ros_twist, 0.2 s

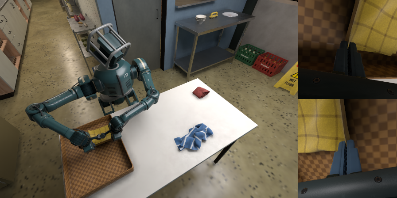R 382 -319 849, -24 12 -96, 97 0 -25, 2. L 393 -188 848, -24 -25 -94, -97 6 23, 3. Base. Camera 932 -181 1700, -61 32 -72, 49 87 -4

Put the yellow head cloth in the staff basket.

right_twist: {linear: {x: 0.060, y: 0.001, z: -0.058}, angular: {x: 0.00, y: -0.06, z: 0.01}}
right_gripper: {position: 0.005}
left_twist: {linear: {x: 0.047, y: 0.004, z: -0.061}, angular: {x: 0.01, y: -0.04, z: 0.07}}
left_gripper: {position: 0.000}
cmd_vel: {linear: {x: 0.000, y: 0.000}, angular: {z: 0.00}}
